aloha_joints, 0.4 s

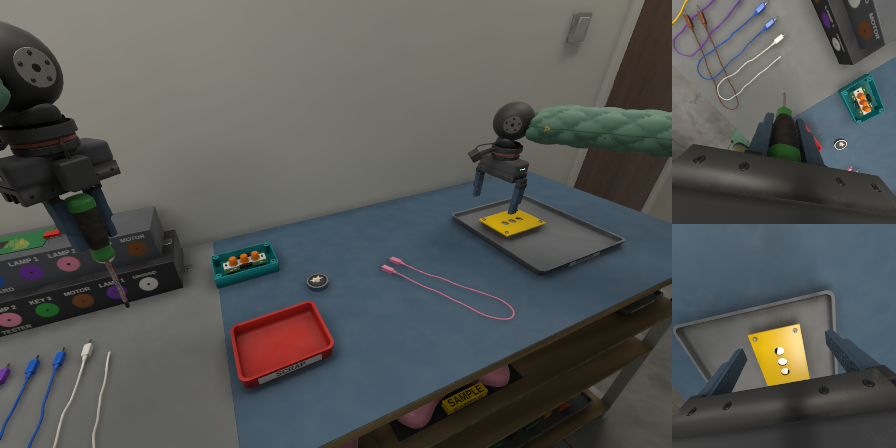R joints 125 74 -119 105 -80 91 -52, 692 -544 98, 0 1 -100, 99 -15 0, 110. L joints 116 52 -96 98 108 -102 80, 762 311 266, 0 0 -100, 55 -84 0, 29. Torso joints 455. Base. Camera 267 210 487, 74 -44 -51, -53 -85 -4
[2.029, 0.905, -1.672, 1.710, 1.885, -1.784, 1.403, 0.27, 2.174, 1.292, -2.083, 1.838, -1.401, 1.589, -0.911, 1.00, 0.455, 0.000, 0.000, 0.000]

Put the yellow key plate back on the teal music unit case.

[2.028, 0.905, -1.672, 1.708, 1.885, -1.784, 1.401, 0.09, 2.186, 1.415, -2.066, 1.798, -1.460, 1.657, -1.052, 1.00, 0.455, 0.000, 0.000, 0.000]
